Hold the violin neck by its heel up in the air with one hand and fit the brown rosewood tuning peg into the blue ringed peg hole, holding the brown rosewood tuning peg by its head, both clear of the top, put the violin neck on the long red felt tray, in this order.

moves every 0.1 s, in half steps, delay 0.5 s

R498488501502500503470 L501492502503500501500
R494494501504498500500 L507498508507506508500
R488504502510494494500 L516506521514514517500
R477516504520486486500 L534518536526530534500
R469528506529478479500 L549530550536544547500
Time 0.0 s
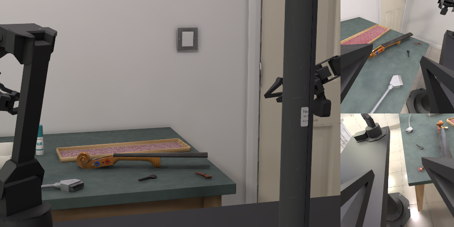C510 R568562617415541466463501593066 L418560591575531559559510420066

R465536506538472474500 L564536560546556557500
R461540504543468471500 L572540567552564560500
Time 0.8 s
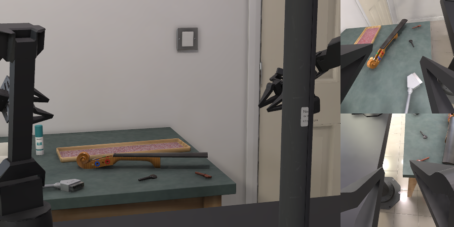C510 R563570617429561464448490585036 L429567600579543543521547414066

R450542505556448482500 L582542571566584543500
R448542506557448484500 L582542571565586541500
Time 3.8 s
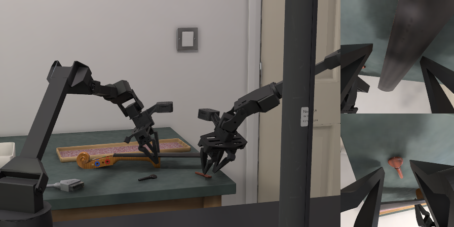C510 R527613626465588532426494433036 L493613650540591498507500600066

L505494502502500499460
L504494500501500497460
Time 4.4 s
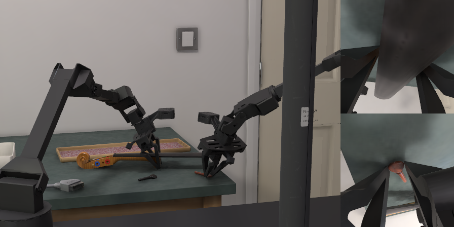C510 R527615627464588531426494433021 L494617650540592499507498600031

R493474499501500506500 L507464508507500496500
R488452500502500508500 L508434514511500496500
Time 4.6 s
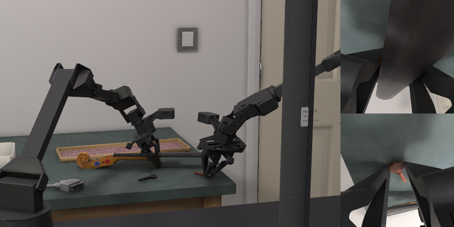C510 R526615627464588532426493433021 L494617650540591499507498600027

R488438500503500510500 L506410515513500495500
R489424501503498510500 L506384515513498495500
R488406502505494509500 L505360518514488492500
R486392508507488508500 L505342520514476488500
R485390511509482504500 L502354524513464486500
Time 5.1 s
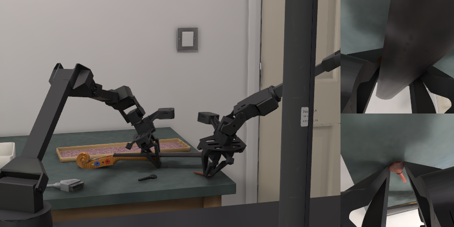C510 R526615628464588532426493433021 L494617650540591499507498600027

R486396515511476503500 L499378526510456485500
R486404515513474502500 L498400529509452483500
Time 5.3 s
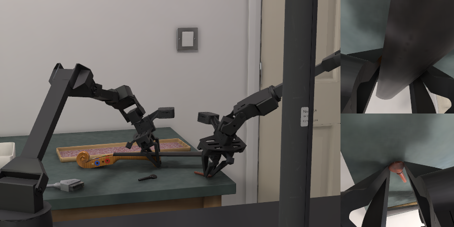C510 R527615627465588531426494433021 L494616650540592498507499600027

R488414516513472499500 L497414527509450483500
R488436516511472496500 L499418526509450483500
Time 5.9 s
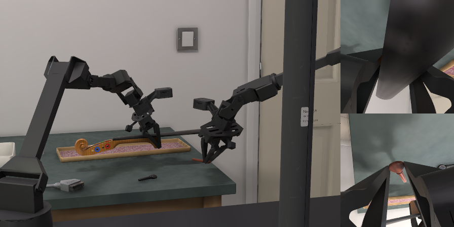C510 R526604628465589530437501423021 L494602653544590508481501598027

R489454513511472491500 L499416523510450485500
R490456515509472492500 L499418523510450485500
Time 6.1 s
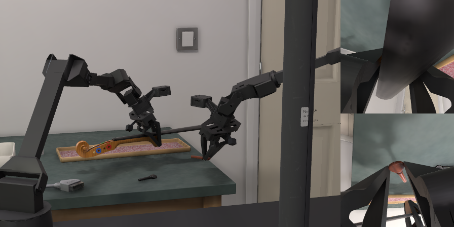C510 R526602629465589529443505418021 L494601655544589513467502594027

R492458514509472492500 L499416523510452485500
R492460514509472492500 L499416523512452484500
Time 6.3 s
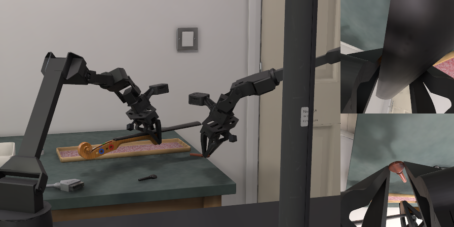C510 R526601630466589529450509414021 L493600657544588519454504589027

R492460514512472493500 L499414523512452484500
R492460514512472493500 L500408525513450483500
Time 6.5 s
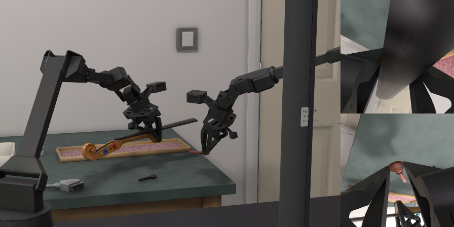C510 R525599631466590529458513410021 L493599658543587524442506582027

R492460514511472491500 L501406527513450483500
R492458514509472492500 L501426527510450485500
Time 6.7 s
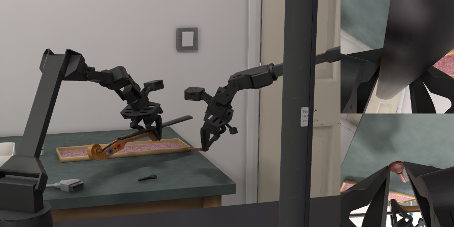C510 R525597631467590528466517407021 L492598660542586530432508573027

R493460516509472492500 L500450525505452488500
R493460516509472492500 L499454523503452489500
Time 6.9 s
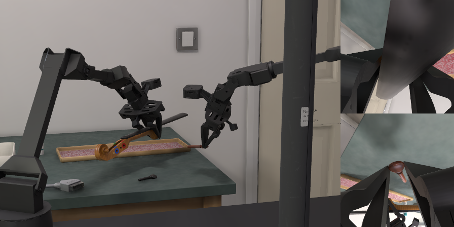C510 R525595632467590528474520406021 L492597662539585535423510563027

R493460516511472491500 L500452525503452489500
R492458514511472491500 L500454525505452488500
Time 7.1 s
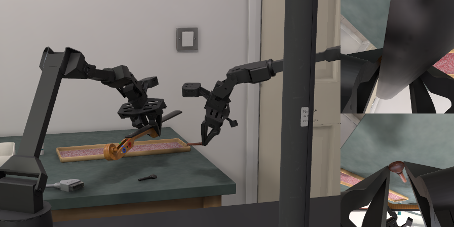C510 R524593633468590528482524404021 L492595664537584540415513551027

R492458514511472491500 L499458523503452489500
R494458515509472492500 L499460523503452489500
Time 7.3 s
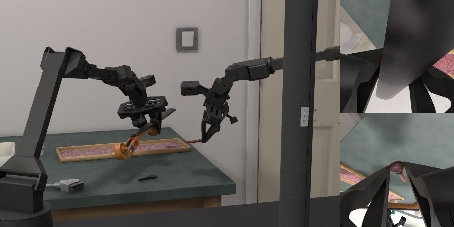C510 R524591634469591528491526404021 L491594665533584544409515539027

R494460515509472492500 L499460523503452489500
R494460515509472492500 L499460523503454489500
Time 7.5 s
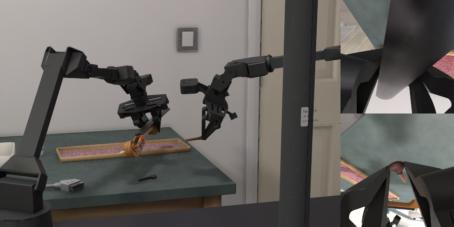C510 R524589635469591528499529404021 L491593666529583547405518526027

R494460515512472493500 L498462522503458489500
R494460515512472493500 L499464519502464492500
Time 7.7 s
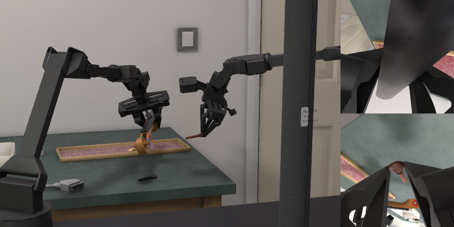C510 R523587635470591528508531405021 L490591668524583550403521512027

R494460515512474493500 L500466516503472494500
R494462515510478494500
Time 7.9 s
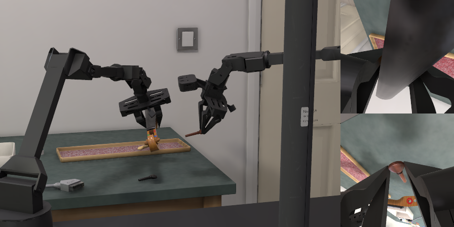C510 R523585636471592528517533407021 L490590669519583553403523499027

R495466512509482495500 L502470508505492497500
R495470512507484496500 L503464505507498496500
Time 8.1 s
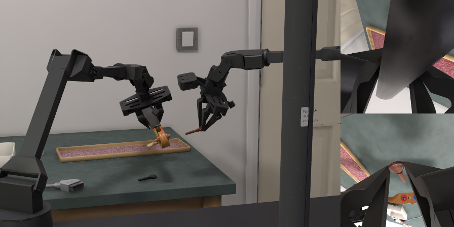C510 R523584637471592527525535410021 L489589671514583554404526486027

R496472509506488499500 L502456503
R498476508504492500500 L502454503509500495500
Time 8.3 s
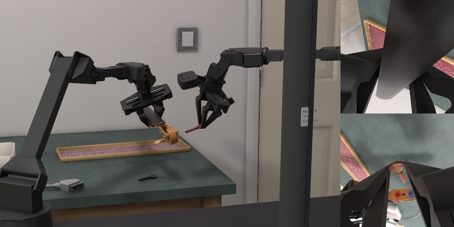C510 R523582638472592528533537413021 L489588672510583555407528476027

hold
hold
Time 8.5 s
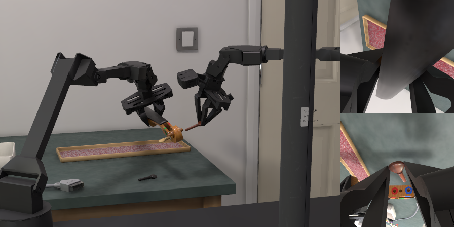C510 R523580638472592528540538416021 L489588672508583555408528472027

hold
R498466501504500507500
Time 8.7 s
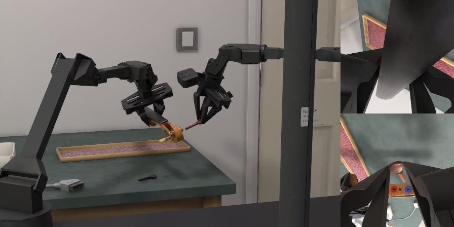C510 R522579639473592528544538419021 L489588673508583555408528472027

R501452497503500510500
R497450490505504513500
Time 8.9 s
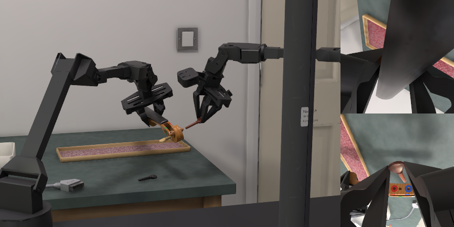C510 R522579639473592528546538420021 L489588672508583555408528472027

R491454484506508515500
R484474479505512513500
R478490478504512511500
R476490482503510510500
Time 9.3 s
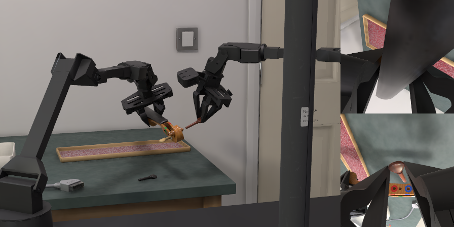C510 R522579639473592529547538420021 L489588673508583555408528472027

R475490484
R479490491503502505500
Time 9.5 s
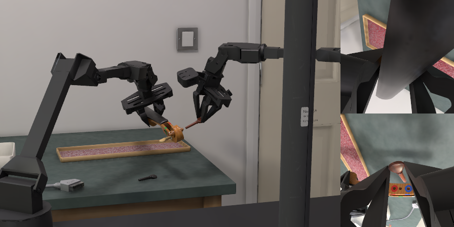C510 R522579639473592529545539420021 L489588673508583555408528472027

R484484495
hold
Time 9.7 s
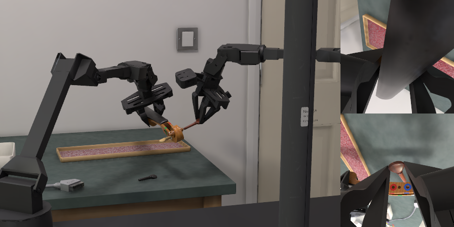C510 R521579638472591530542540418021 L489588673508583555408528472027

hold
hold
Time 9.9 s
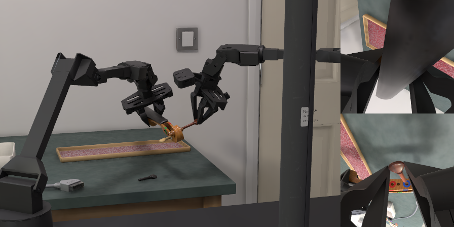C510 R520579636472591532539541417021 L489588673508583555408528472027

hold
R491482500503502505500
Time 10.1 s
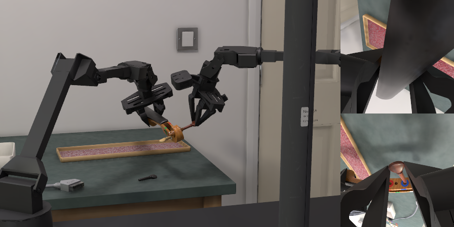C510 R518580635472590532538541417021 L489588673508583555408528472027

R486484499503504505500
R482486496
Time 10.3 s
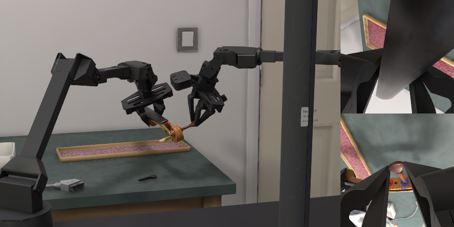C510 R518580635471590532538541417021 L489588673508583555408528472027

R480488493
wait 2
R493482499
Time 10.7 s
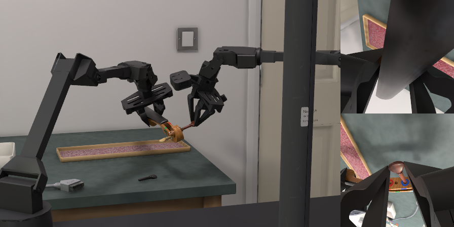C510 R517580635471590532538542417021 L489588673508583555408528472027

hold
hold
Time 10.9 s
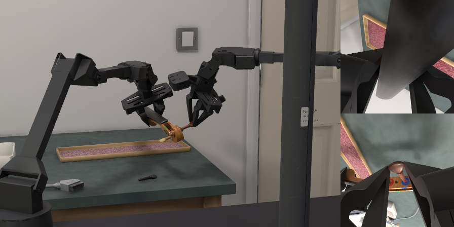C510 R516580635471590533537542417021 L489588673508583555408528472027

hold
R496480500
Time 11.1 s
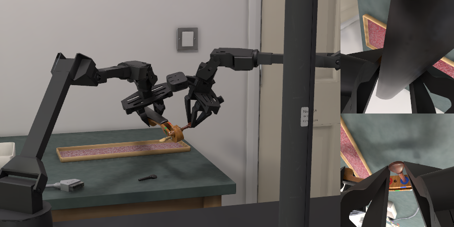C510 R515581635472590533537542417021 L489588673508583555408528472027

R489482497
R484484495
R477486492
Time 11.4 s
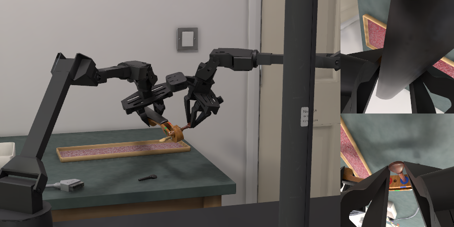C510 R515581635472590533537542417021 L489588673508583555408528472027

R477488492
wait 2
R492482498
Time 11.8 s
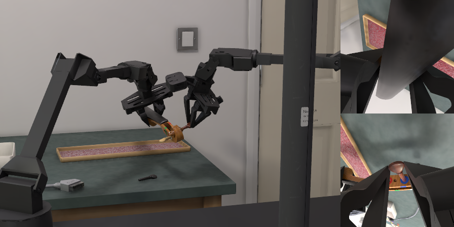C510 R515581634472590533537542417021 L489588673508583555408528472027

R495482498
R495482498503500505512
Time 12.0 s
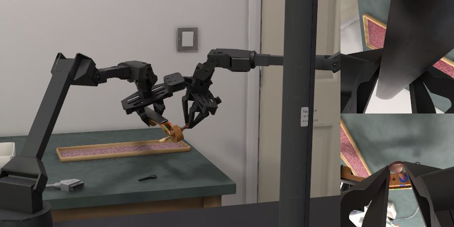C510 R513581634472590533537542417021 L489588673508583555408528472027

hold
hold
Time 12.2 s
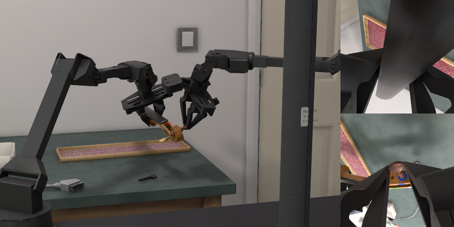C510 R512582633472590533537542417021 L489588673508583555408528472027

hold
R497478499
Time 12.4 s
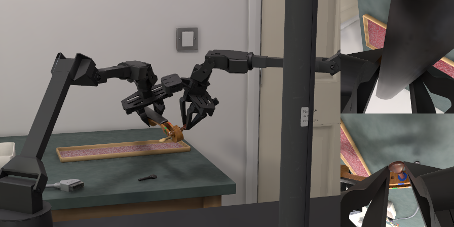C510 R512582633472590533537542417021 L489588673508583555408528472027

R500460500502500508500 L502454503
R503438498501500511500 L502452503
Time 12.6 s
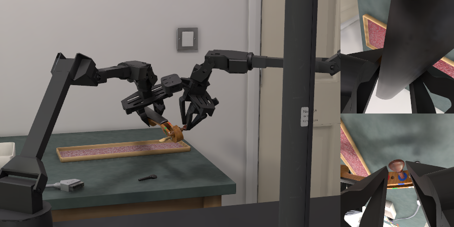C510 R512582633472590533537542417033 L489588673508583555408528472027

R508418491502500512500
R516400484499502514494
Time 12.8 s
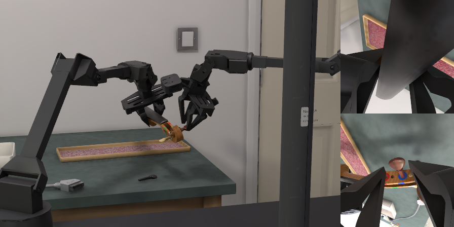C510 R512582633471590534536543417033 L489588673508583555408528472027

R520394486483512523500
R522404490466526533500 L503450505510500494500
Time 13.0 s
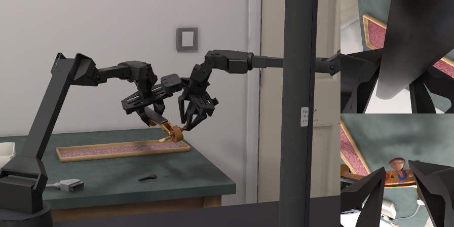C510 R512582633471590534536543417033 L489588673508583555408528472027

R521422500448540541500 L506442506513504486500
R521438509439548542500 L512436509517508477500
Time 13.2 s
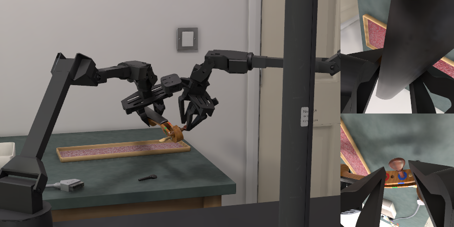C510 R512582633471590533537542417033 L489588673508583555408528472027

R518446511435554544500 L519436512519512464500
R515448510433556545500 L523434517521514456500
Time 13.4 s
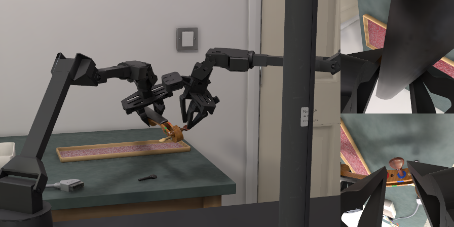C510 R513579632471590532536541416027 L489587673508583555408528472027

R512446509433560545500 L527454519519516452500
R512446509432562543500 L528478521516514454500
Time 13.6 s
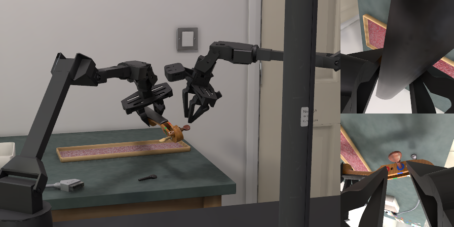C510 R514576631468591525528534410027 L489587673508583556408528472027

R511446512432566543500 L523480517512512461500
R511448512433566540500 L518478515511508466500
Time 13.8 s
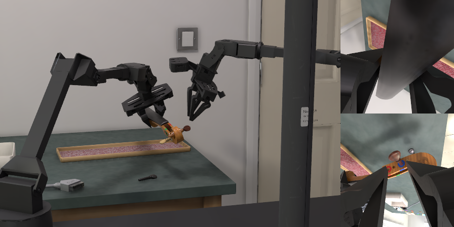C510 R515576632463592514512519403027 L490589673514582556409532475027

R511446512437564538500
R511446512444558534500 L504478507
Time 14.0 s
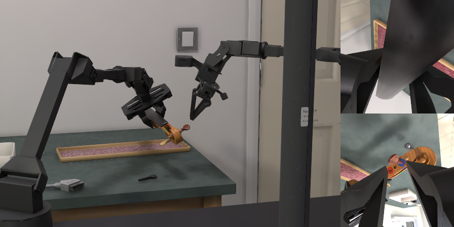C510 R516576632456590503496501400027 L492590674524579557412542480027

R510446510455550530500 L503466505507498492500
R508448509467538523500 L503452505508498493500
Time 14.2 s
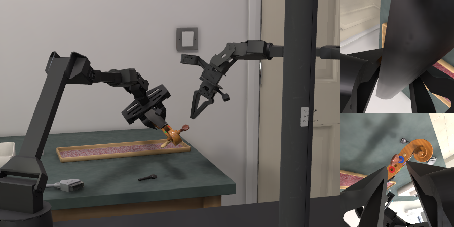C510 R517576633449586494479481404027 L495591676535574557416552485027

R506448506480524518500 L502448503
R504448502
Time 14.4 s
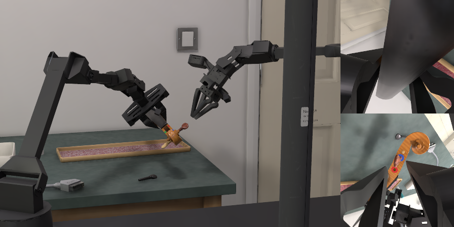C510 R517577634441580489465462415027 L496590676543569558420559489027

R503448501500506512500
hold
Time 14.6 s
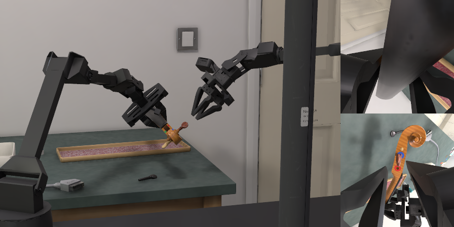C510 R518577635434574486455446428027 L496590677545568558421561489027

R502450499
R500462500504502507500
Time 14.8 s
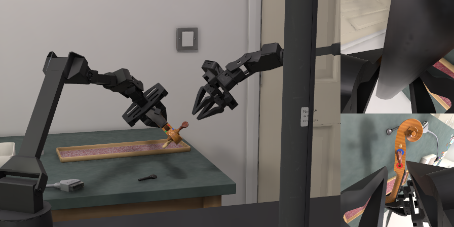C510 R518576635430570486451438439027 L497590677545568558422561489027

R494476501503500505500
R484484495504496507500
